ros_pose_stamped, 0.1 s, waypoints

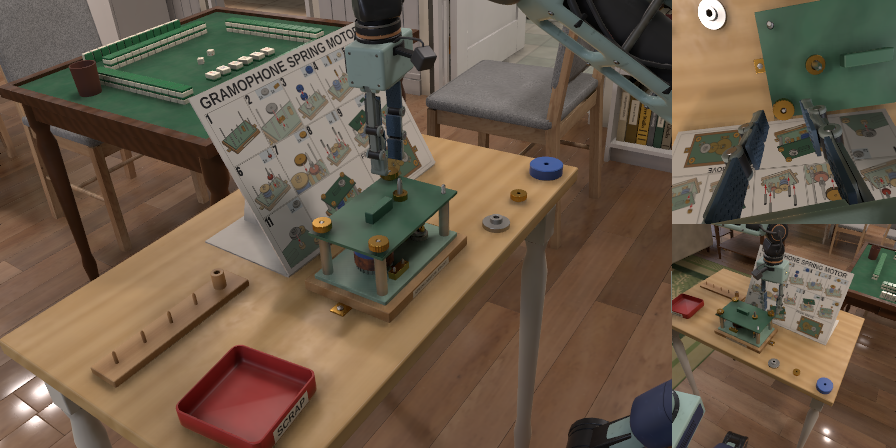R 506 -191 143, -1 -2 -100, 16 99 -2, 42. Camera 189 698 611, 36 -77 -53, -92 -37 -10
pose: {position: {x: 0.5065, y: -0.1908, z: 0.1429}, orientation: {x: -0.079, y: -0.997, z: 0.008, w: 0.002}}
gripper: {position: 0.0423}

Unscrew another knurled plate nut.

pose: {position: {x: 0.5065, y: -0.1908, z: 0.1348}, orientation: {x: -0.078, y: -0.997, z: 0.008, w: 0.002}}
